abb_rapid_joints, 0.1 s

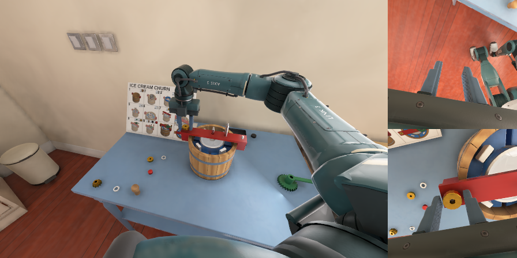R joints 93 33 -91 78 -88 91 -100, 546 -181 206, -1 0 -100, -57 -82 0, 36. L joints 122 69 -101 111 107 -103 16, 387 331 330, 0 0 -100, -44 -90 0, 34. Torso joints 365. Base. Head -23 39. Camera 108 -34 564, 72 -30 -63, -39 -92 0
T_ROB_R: MoveAbsJ [92.6,32.7,-91.5,77.8,-87.5,90.6,-100.3], vmax, fine, tool0;
T_ROB_R: g_MoveTo 36.4;
T_ROB_L: MoveAbsJ [121.9,69.5,-101.3,111.0,107.2,-103.5,16.5], vmax, fine, tool0;
T_ROB_L: g_MoveTo 34.0;
Set_torso [364.6];
Set_base [0.0,0.0,0.0];
Set_head [-23.0,38.9];

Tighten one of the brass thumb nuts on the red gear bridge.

T_ROB_R: MoveAbsJ [92.1,32.9,-90.6,77.9,-87.9,90.8,-129.8], vmax, fine, tool0;
Set_head [-22.9,38.9];
